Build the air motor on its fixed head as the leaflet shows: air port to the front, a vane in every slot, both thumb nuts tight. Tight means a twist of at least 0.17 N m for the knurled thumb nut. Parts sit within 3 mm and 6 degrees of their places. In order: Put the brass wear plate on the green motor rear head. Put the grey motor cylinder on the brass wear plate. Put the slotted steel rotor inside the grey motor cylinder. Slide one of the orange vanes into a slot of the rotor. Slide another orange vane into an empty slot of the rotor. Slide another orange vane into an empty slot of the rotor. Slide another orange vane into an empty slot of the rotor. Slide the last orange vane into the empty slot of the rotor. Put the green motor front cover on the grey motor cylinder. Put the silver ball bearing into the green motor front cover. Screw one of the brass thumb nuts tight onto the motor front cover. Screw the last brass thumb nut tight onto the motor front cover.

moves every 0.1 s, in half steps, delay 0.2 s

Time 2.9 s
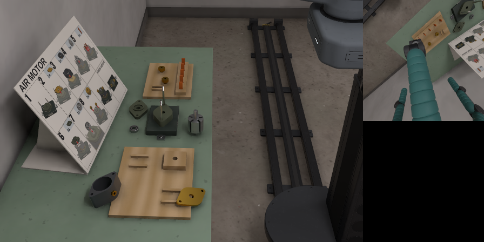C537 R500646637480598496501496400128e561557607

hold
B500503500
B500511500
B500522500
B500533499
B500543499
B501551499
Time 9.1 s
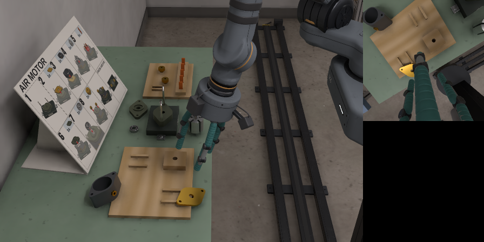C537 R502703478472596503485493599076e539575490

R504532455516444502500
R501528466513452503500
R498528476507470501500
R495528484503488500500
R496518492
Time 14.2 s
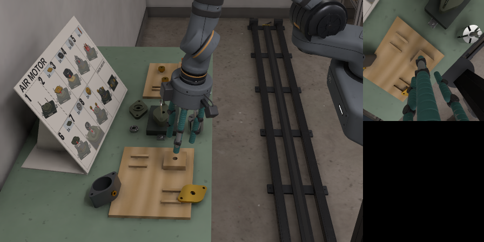C537 R492706497483598505521498598056e524577498

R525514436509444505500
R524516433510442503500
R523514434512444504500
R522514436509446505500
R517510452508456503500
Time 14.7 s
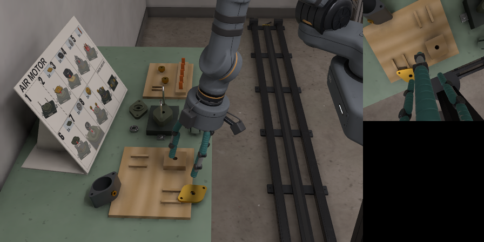C537 R498709480476597505469488594075e532582488

R512508469506466502500
R503516480502482501500
R499522489
R499514494
hold
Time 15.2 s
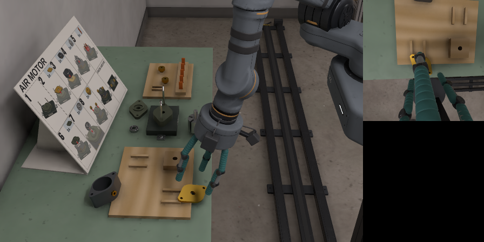C537 R502713468472596502438480576075e537586480

hold
hold
R496514502
R492526504
R491530505
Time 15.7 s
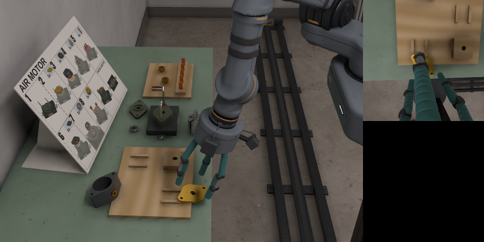C537 R502715467472596502438481576075e537588480

R492526504
R493522502501498498500
R494516501
R497510500
R500502500
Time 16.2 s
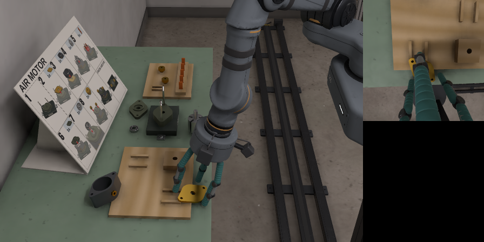C537 R500722468473596502438481576076e534595479

hold
R500500500499500502480
hold
hold
hold
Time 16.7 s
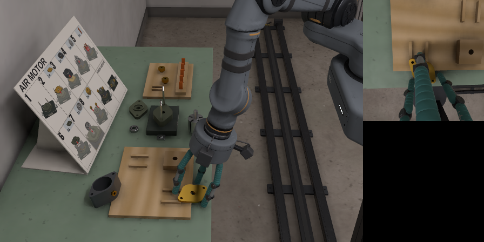C537 R500723468472596502438481576074e534596480

hold
hold
hold
R500500500500500500490
hold
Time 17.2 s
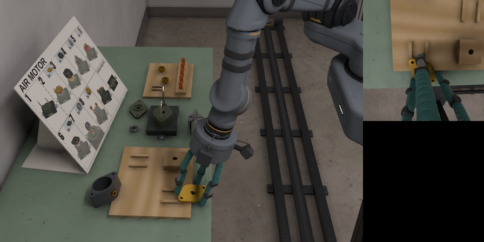C537 R500723468472596502438481576063e534596480

hold
hold
hold
R504486498
R506472502498502499500
R501470516498508499500
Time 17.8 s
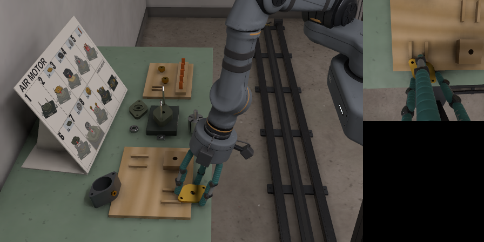C537 R500723468472596502438481576062e534596480

R494476534497518498500
R487478546494538495500
R483476558491556495500
R481472566488564496500
R479468575488566496500
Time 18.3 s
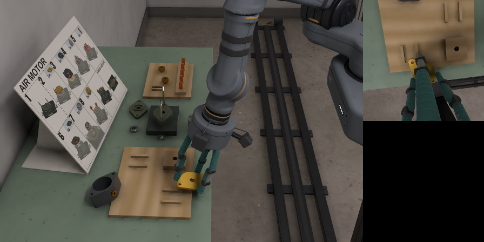C537 R499716475475597503450485585062e533589485

R480466578489564494500
R479468572489560494500
R483476555492548497500
R489484537497532498500
R492486529498524499500
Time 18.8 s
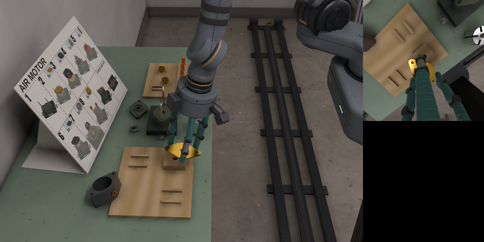C537 R493708494482598504508497600062e525579498

R491488528498522499500
R491488528498522499500
R492488529497522498500
R494488528498522499500
R492486527498522499500
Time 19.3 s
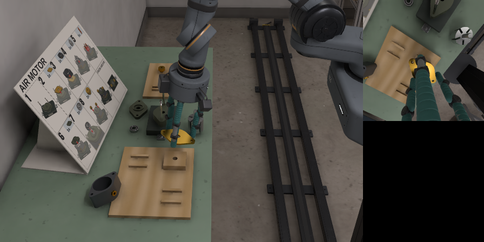C537 R491704503485599505534501594062e521575502

R490486525497520498500
R490488525495520496500
R493490525494520498500
R494488524496520499500
R490484535494532498500
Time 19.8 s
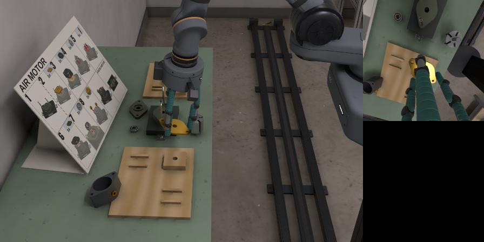C537 R489701510488599505552502585062e522574506

R485476555490552497500
R482476572490562497500
R477478581494564495500
R478484584495564494500
R476490583498564493500
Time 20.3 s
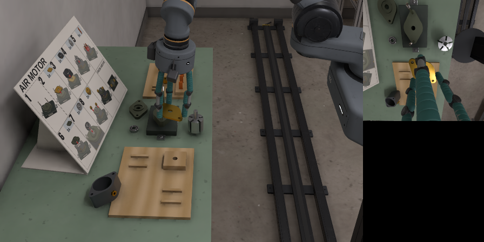C537 R486696522492600501581506559062e524573516

R479494575499562494500
R484496563499554494500
R488502544500538497500
R493512525500518500500
R496514512502506501500
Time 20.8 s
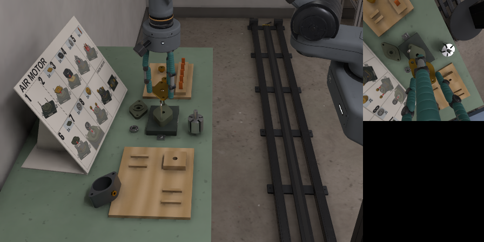C537 R480693543500600500600500504062e521579528

hold
hold
R500498500500500500500
hold
hold
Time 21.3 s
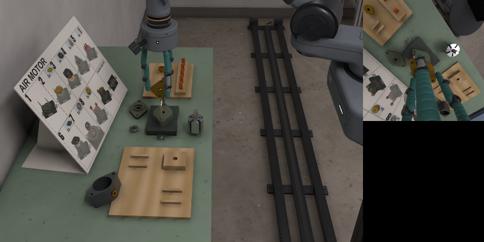C537 R479696546500600500600500495062e520582530

R503504500500502500500
R504508501
R503510500
R503510500
R503510500500502500500
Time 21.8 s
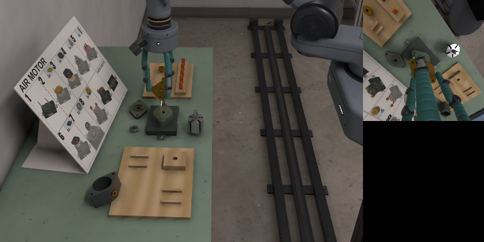C537 R479697547500600500600500494062e519582531

R500510500
R500510500
R500510500
R500510500
R500510500
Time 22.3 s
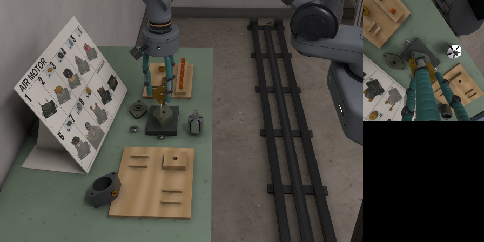C537 R479700547500600500600500493062e518584531

R500510500
R500510500
R500510500
R500510500
R500510500
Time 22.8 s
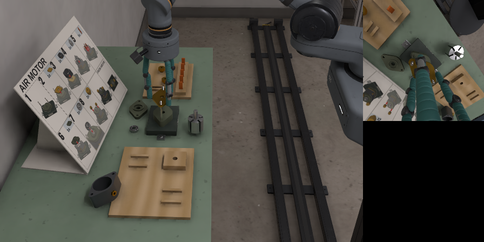C537 R479703547500600500600500493062e517586532

R500510500
R500510500
R500510500
R500510500
R500510500
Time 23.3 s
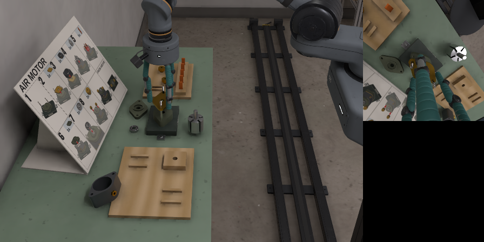C537 R479706547500600500600500493062e516588532

R501510498
R500510500
R500510500
R500510500
R500510500
